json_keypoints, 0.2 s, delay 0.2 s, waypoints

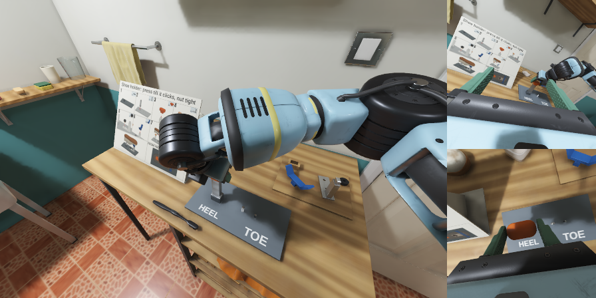R 515 -13 132, 42 -27 -86, -55 -84 0, 62. L 403 338 293, 76 -65 -7, -62 -74 26, 110. Base. Camera 216 -7 467, 77 -7 -64, -8 -100 0
{"right": {"points": [463.8, 19.8, 235.3, 537.0, 21.5, 131.8, 492.4, -46.9, 131.4]}, "left": {"points": [312.4, 415.8, 301.2, 363.3, 289.4, 309.6, 443.3, 386.3, 276.0]}, "base": [0.0, 0.0, 0.000]}

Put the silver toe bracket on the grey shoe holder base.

{"right": {"points": [462.9, 19.6, 242.8, 538.9, 26.5, 139.3, 487.7, -50.8, 138.1]}, "left": {"points": [312.3, 416.2, 300.7, 363.1, 289.9, 309.2, 443.1, 386.7, 275.6]}, "base": [-0.5, -0.4, 0.000]}
